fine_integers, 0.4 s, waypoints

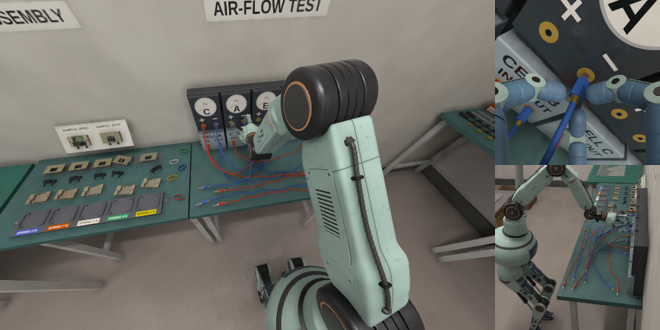R 656 102 163, 94 6 -34, 17 -94 31, 22, tips 0 -20 133, 15 9 132, -17 10 133. Base. Head -10 54. Camera 46 197 693, 58 -10 -81, -17 -98 0
65565,10228,16297,24046,4810,17036,2246,0,-2032,13277,1499,866,13191,-1738,1001,13262,0,0,0,-1746,9426

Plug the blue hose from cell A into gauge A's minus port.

65446,10209,16308,24014,4791,17043,1338,0,-1465,13280,1175,715,13228,-1306,782,13258,42,0,1,-1769,9402
